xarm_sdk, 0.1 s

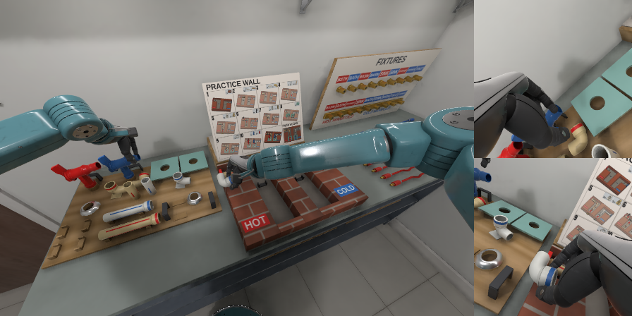R 489 21 94, -4 34 -94, 95 30 7, 17, tips 15 24 124, 15 67 125, 7 45 63. L 544 341 156, 0 0 -100, -95 -32 0, 16, tips 15 -25 124, 15 -69 125, 7 -43 74. Base. Head 0 43. Camera 154 0 509, 73 0 -68, 0 -100 0
right.set_servo_cartesian([488.6, 21.4, 93.6, 175.8, -19.6, 109.0])
right.set_gripper_position(152)
right.move_thumb(15.0, 23.8, 124.3)
right.move_index(14.7, 67.3, 125.3)
right.move_middle(6.9, 44.6, 63.2)
left.set_servo_cartesian([544.1, 341.1, 155.9, 180.0, -0.3, -71.2])
left.set_gripper_position(146)
left.move_thumb(14.9, -24.6, 124.3)
left.move_index(15.3, -69.0, 125.4)
left.move_middle(6.7, -43.3, 74.0)
base.move(0.0, 0.0, 0.0)
head.move(-0.1, 43.0)

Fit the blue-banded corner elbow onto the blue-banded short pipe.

right.set_servo_cartesian([461.4, -16.6, 96.6, 176.3, -19.5, 109.0])
right.set_gripper_position(20)
right.move_thumb(15.7, 35.8, 122.0)
right.move_index(16.5, 56.9, 122.7)
right.move_middle(6.9, 44.7, 63.1)
left.set_servo_cartesian([544.3, 341.0, 155.9, 180.0, -0.2, -71.1])
left.set_gripper_position(147)
left.move_thumb(15.1, -25.2, 124.3)
left.move_index(15.2, -68.3, 125.4)
left.move_middle(6.6, -43.3, 74.2)
